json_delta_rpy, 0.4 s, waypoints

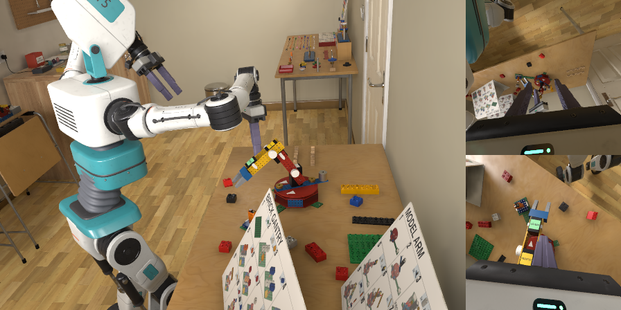R 404 -385 989, -7 -15 -99, 42 89 -17, 0. L 323 -39 1163, 26 -54 -80, 89 46 -1, 60. Base. Camera -475 -1376 1607, 56 72 -42, 75 -65 -10

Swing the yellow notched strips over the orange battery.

{"right": {"position": {"x": -16.6, "y": -27.0, "z": 0.0}, "rotation": {"roll": -0.1, "pitch": 0.1, "yaw": 14.3}}, "left": {"position": {"x": 0.3, "y": -0.4, "z": -0.2}}}
